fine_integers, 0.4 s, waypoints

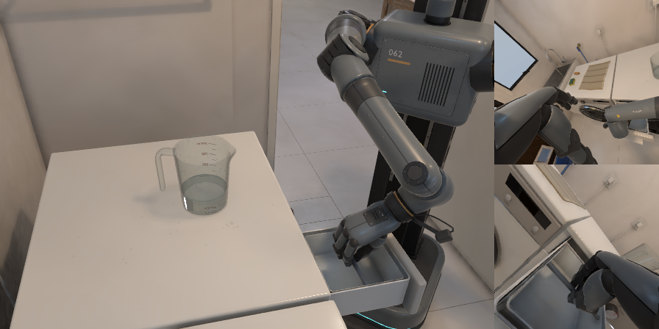R 615 39 68, -4 -24 -97, 76 -64 12, 5, tips 17 33 123, 24 54 124, 6 54 125, -13 50 120. L 472 187 548, 0 0 -100, -100 0 0, 96, tips 17 13 122, 29 -106 123, 6 -107 125, -18 -107 121. Camera 1290 203 760, -70 -43 -57, -53 85 1
61490,3943,6844,26707,12147,-2050,470,1653,3305,12337,2416,5450,12443,560,5399,12506,-1281,4959,12040,47160,18692,54849,22226,-22199,1,9600,1689,1266,12195,2906,-10597,12349,560,-10689,12459,-1799,-10703,12099

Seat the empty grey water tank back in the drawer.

61498,3944,6738,26709,12153,-2056,1112,1659,2942,12347,2428,5883,12465,560,5825,12519,-1286,5419,12025,47192,18698,54841,22226,-22200,-2,9600,1689,1266,12195,2906,-10597,12349,560,-10689,12460,-1799,-10703,12099
